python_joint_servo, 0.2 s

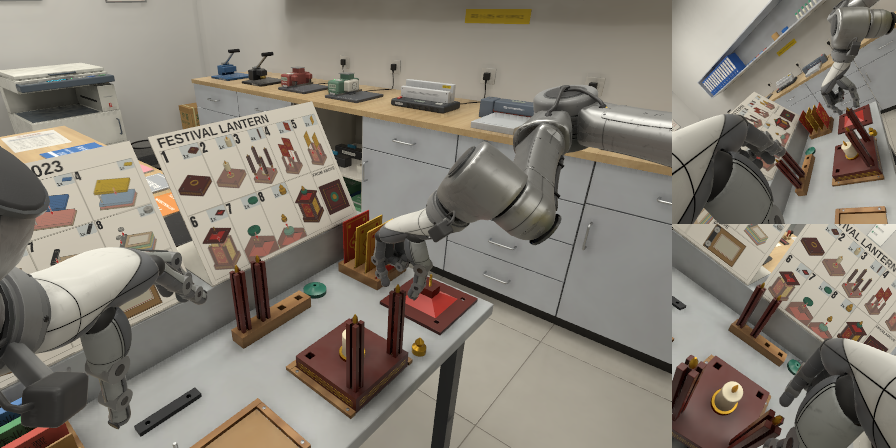R joints 79 44 -82 136 44 -94 109, 532 -32 174, 0 0 -100, 100 0 0, 22, tips 14 24 134, 16 77 136, 7 47 80, -11 44 71. L joints 46 106 -39 119 146 -41 -48, 522 352 304, 17 -29 -94, -48 81 -34, 104, tips 9 10 133, 25 -112 135, 6 -113 135, -11 -113 131. Torso joints 703. Base. Camera 187 463 584, 63 -64 -45, -72 -69 -2
right.servo_j([1.382, 0.771, -1.439, 2.373, 0.773, -1.645, 1.900])
right.gripper.move(0.022)
right.move_thumb(0.014, 0.024, 0.134)
right.move_index(0.016, 0.077, 0.136)
right.move_middle(0.007, 0.047, 0.080)
right.move_ring(-0.011, 0.044, 0.071)
left.servo_j([0.797, 1.855, -0.688, 2.084, 2.548, -0.708, -0.843])
left.gripper.move(0.104)
left.move_thumb(0.009, 0.010, 0.133)
left.move_index(0.025, -0.112, 0.135)
left.move_middle(0.006, -0.113, 0.135)
left.move_ring(-0.011, -0.113, 0.131)
torso.move(0.703)
base.move(0.000, 0.000, 0.000)

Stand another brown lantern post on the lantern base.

right.servo_j([1.435, 0.776, -1.378, 2.336, 0.865, -1.642, 1.856])
right.gripper.move(0.021)
right.move_middle(0.007, 0.046, 0.080)
right.move_ring(-0.011, 0.043, 0.070)
left.servo_j([0.797, 1.854, -0.688, 2.083, 2.548, -0.709, -0.844])
